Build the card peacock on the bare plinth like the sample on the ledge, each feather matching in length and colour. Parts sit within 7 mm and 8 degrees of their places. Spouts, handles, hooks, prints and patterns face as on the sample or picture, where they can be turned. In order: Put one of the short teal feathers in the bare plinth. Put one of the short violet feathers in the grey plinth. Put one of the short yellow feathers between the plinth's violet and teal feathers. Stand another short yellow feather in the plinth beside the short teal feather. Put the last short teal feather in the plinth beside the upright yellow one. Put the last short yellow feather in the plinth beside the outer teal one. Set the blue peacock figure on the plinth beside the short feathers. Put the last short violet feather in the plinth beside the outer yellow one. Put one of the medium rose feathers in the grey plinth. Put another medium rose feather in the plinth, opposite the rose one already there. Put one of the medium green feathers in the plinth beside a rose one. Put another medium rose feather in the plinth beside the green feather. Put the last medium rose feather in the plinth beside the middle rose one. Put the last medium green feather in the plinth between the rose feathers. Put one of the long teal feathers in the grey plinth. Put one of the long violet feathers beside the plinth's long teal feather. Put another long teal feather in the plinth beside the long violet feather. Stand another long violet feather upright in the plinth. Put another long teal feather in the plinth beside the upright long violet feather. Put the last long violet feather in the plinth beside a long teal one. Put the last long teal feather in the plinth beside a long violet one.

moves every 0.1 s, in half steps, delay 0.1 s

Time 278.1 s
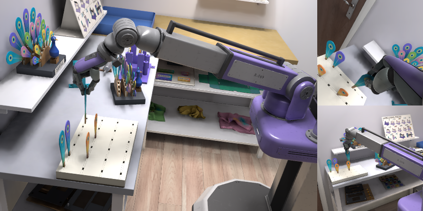C531 R459630488498600508400499493000t515541622i524553621m505554623r492529564l483531557e509588495

R541484605518490502500
R543486605518490502500
R541486605516490500500
R541486603516490502500
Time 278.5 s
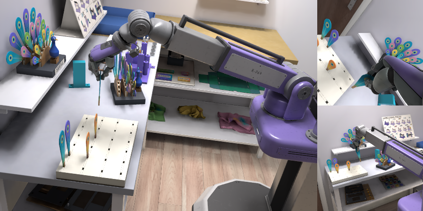C531 R468627512495598521401498484000t515541622i524553621m505554623r492529564l483531556e521586515

R541486603516490502500
R541486603518490502500
R539490603518492502500
R537496603516492502500
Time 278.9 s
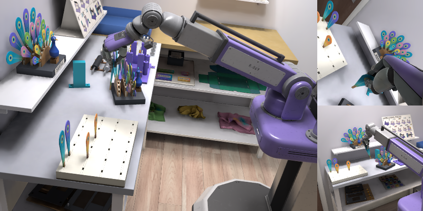C531 R475625530491595531403498477000t515541622i524553621m505554623r492529564l483531556e528585526

R532504591512494500500
R522512571
R513518546504498500500
R505518526
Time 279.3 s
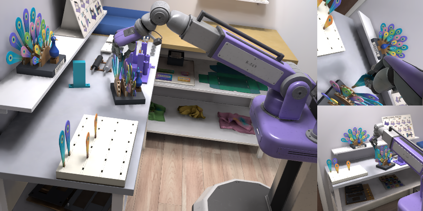C531 R481626547490593537403500474000t515541622i524553621m505554623r492529564l483531556e535587539

R502514510500500500500
hold
hold
hold
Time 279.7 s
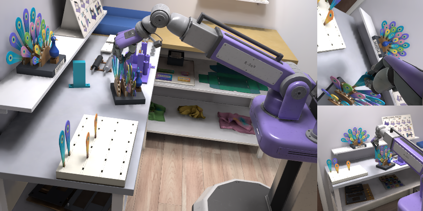C531 R481629549489592537404500473000t515541622i524553621m505554623r492529564l483531556e536590542

R502500502
R502504504
R502508506
R500508506
R500508504
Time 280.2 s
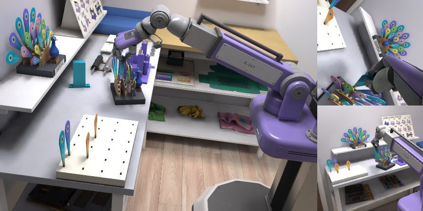C531 R481630550489592537404500474000t515541622i524553621m505554623r492529564l483531556e536591542

R500508504
R500510506
R500508506500502500500
R500508506
